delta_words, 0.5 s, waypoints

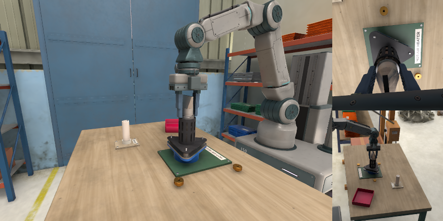R 68 108 484, 0 100 0, 93 0 37, 44. Camera 270, 0 20 98, 100 0 0

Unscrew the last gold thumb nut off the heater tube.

R up 36 tipaway 0 close 15
